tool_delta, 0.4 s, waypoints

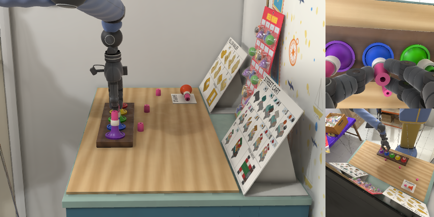R -170 573 1774, 3 100 8, -4 -8 100, 12, tips 0 -19 176, 15 15 177, -15 17 178. Base. Camera 695, 0 31 95, 100 -1 0

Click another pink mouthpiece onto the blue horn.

R500501491500500500528t500484501i500518501m500516500 B500500500
